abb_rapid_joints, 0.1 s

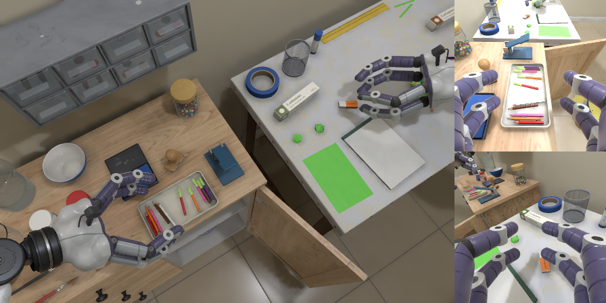R joints -15 68 7 103 -53 43 -150, 676 -556 864, 60 69 -40, 70 -69 -15, 44, tips 29 -35 234, 29 35 235, -29 34 235, -29 -34 235. L joints 79 42 -91 80 -40 58 -170, 763 123 890, -11 -83 -55, -99 13 0, 126, tips 29 76 235, 29 -75 235, -29 -75 235, -29 75 235. Torso joints 615. Camera 485 95 1714, 32 -23 -92, -62 -78 -2
T_ROB_R: MoveAbsJ [-15.4,68.1,7.2,102.6,-52.9,43.3,-150.3], vmax, fine, tool0;
T_ROB_R: g_MoveTo 43.9;
T_ROB_R: Set_thumb [29.5,-34.9,234.5];
T_ROB_R: Set_index [29.5,34.6,234.6];
T_ROB_R: Set_middle [-29.5,34.2,234.6];
T_ROB_R: Set_ring [-29.5,-34.2,234.6];
T_ROB_L: MoveAbsJ [79.2,41.7,-91.1,80.2,-39.8,58.5,-170.2], vmax, fine, tool0;
T_ROB_L: g_MoveTo 125.5;
T_ROB_L: Set_thumb [29.5,75.9,234.9];
T_ROB_L: Set_index [29.5,-75.3,234.8];
T_ROB_L: Set_middle [-29.5,-75.2,234.8];
T_ROB_L: Set_ring [-29.5,75.5,234.8];
Set_torso [615.1];

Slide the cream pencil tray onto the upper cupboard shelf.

T_ROB_R: MoveAbsJ [-13.4,65.1,6.2,100.9,-54.8,44.1,-156.6], vmax, fine, tool0;
T_ROB_R: g_MoveTo 44.0;
T_ROB_R: Set_thumb [29.5,-35.1,234.6];
T_ROB_R: Set_index [29.5,34.9,234.7];
T_ROB_R: Set_middle [-29.5,34.6,234.7];
T_ROB_R: Set_ring [-29.5,-34.6,234.7];
T_ROB_L: MoveAbsJ [79.1,41.7,-91.0,80.3,-39.7,58.4,-170.3], vmax, fine, tool0;
T_ROB_L: g_MoveTo 125.9;
T_ROB_L: Set_thumb [29.5,75.3,234.9];
T_ROB_L: Set_index [29.5,-75.5,234.8];
T_ROB_L: Set_middle [-29.5,-75.6,234.8];
T_ROB_L: Set_ring [-29.5,75.8,234.8];
